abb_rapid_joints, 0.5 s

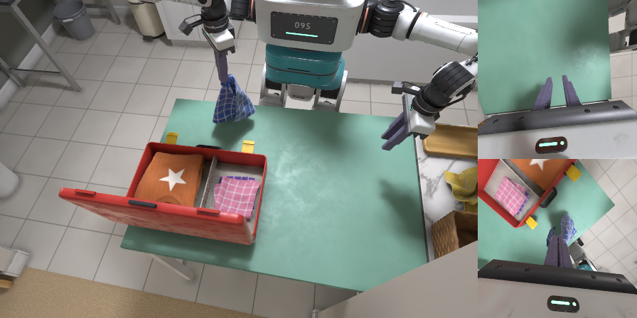R joints 131 49 -94 114 -59 101 -64, 360 -197 271, 9 1 -100, -74 -67 -7, 2. L joints 95 72 -76 109 106 -99 -43, 406 314 162, 2 -21 -98, -99 -11 0, 26. Torso joints 283. Base. Camera 979 109 932, -46 -23 -86, -29 95 -9
T_ROB_R: MoveAbsJ [130.6,49.1,-93.6,114.3,-58.8,101.0,-64.1], vmax, fine, tool0;
T_ROB_R: g_MoveTo 2.0;
T_ROB_L: MoveAbsJ [94.9,71.7,-75.7,109.0,106.5,-98.9,-43.0], vmax, fine, tool0;
T_ROB_L: g_MoveTo 26.5;
Set_torso [283.3];
Set_base [0.0,0.0,0.0];

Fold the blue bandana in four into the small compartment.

T_ROB_R: MoveAbsJ [130.3,37.9,-90.5,101.1,-48.0,99.0,-61.0], vmax, fine, tool0;
T_ROB_R: g_MoveTo 3.8;
T_ROB_L: MoveAbsJ [94.8,71.8,-75.8,109.0,106.4,-98.7,-43.1], vmax, fine, tool0;
Set_torso [284.2];
Set_base [0.2,-0.1,0.0];
